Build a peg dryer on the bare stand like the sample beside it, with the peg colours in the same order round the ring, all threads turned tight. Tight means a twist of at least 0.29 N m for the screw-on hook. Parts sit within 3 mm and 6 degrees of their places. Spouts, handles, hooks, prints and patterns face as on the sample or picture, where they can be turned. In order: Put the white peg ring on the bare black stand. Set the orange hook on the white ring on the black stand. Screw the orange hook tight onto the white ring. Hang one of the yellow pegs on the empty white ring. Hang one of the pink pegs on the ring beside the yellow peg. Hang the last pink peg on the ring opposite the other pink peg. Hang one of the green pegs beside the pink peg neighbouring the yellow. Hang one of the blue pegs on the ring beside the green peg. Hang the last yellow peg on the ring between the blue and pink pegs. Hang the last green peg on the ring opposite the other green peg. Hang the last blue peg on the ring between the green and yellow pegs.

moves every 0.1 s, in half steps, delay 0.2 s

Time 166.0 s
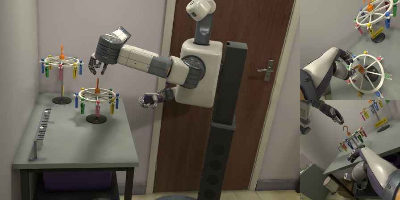C521 R511671671493520402402482503044t515517624i524576625m507576626r490540566l479539560e613645740 L443623651500600500600500505022t515472624i524435625m506435626r490460566l478461560e463575568

L497476494
L486474474500504500500
L469492447500510500500
L455512421500514500500
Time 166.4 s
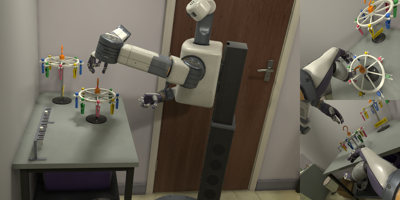C521 R511671671493520402402482503044t515517624i524576625m507576626r490540566l479539560e613645740 L442620648500600500600500503039t515480624i524426625m506426626r490460566l478461560e464573566

L446522408500516500500
L445524405500516500500e524526398
L447526406500514500500e529524405
L447526406500514500500e535524408
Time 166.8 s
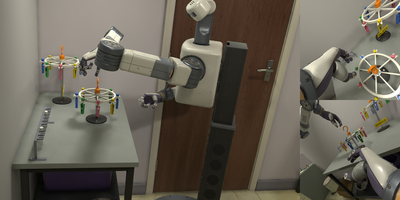C521 R511671671493520402402482504044t515517624i524576625m507576626r490540566l479539560e613645740 L431623631500600500600500493040t515480624i524426625m506426626r490460566l478461560e467578549

L447526406500514500500e538526414
L444524407500516500500e539528423
L444526407500516500500e540522431
L446524410500514500500
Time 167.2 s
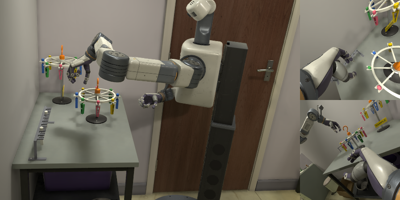C521 R511671671493520402402482504044t515517624i524576625m507576626r490540566l479539560e613645740 L421629613500600500599499483040t515480624i524426625m506426626r490460566l478461560e474583532

L449522414500514500500
L458520427500512500500
L468516443500510502500
L479510465
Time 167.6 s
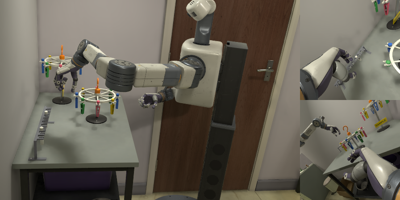C521 R511671671493520402402482503044t515517624i524576625m507576626r490540566l479539560e613645740 L412633597501600500597499475040t515480624i524426625m506426626r490460566l478461560e480587522

L490504484
hold
hold
hold
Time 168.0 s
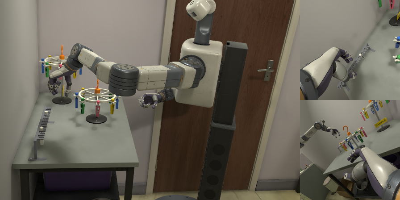C521 R511671671493520402402482503044t515517624i524576625m507576626r490540566l479539560e613645740 L410634594500600499596500473040t515480624i524426625m506426626r490460566l478461560e482588519

hold
hold
hold
hold
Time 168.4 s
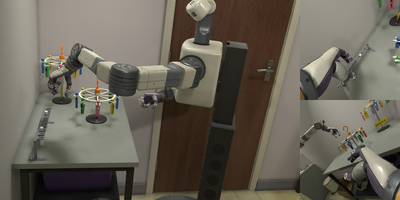C521 R511671671493520402402482503044t515517624i524576625m507576626r490540566l479539560e613645740 L410634594500600499596500473040t515480624i524426625m506426626r490460566l478461560e482588520

hold
hold
hold
hold
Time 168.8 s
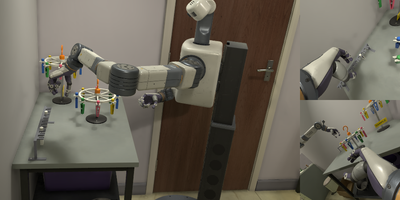C521 R511671671493520402402482503044t515517624i524576625m507576626r490540566l479539560e613645740 L410634594500600499596500473040t515480624i524426625m506426626r490460566l478461560e482588520

done
